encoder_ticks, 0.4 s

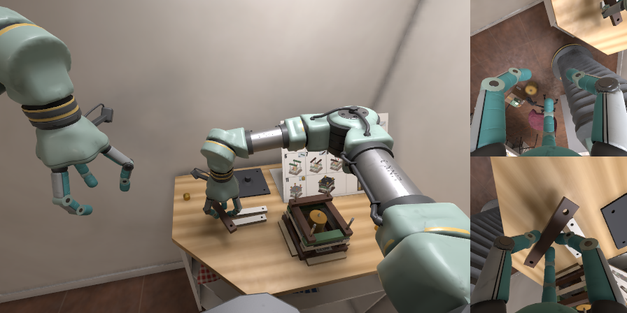R joints 92 33 -102 104 -120 94 -58, 486 -141 93, 1 1 -100, 20 -98 0, 23, tips 0 -23 147, 14 11 145, -15 11 145. L joints 113 29 -91 103 -107 118 -55, 451 109 316, 0 0 -100, 0 -100 0, 63, tips 0 40 147, 35 -20 147, -35 -20 147. Torso joints 378. Base. Camera 108 -32 606, 74 -29 -61, -36 -93 0
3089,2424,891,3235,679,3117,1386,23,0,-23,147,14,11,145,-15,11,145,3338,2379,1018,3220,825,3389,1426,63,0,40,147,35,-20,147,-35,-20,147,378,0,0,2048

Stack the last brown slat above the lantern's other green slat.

3224,2619,839,3408,741,3148,1034,8,0,-14,144,12,7,143,-12,7,143,3338,2379,1018,3219,825,3390,1425,64,0,41,147,35,-20,147,-35,-20,147,378,0,0,2048
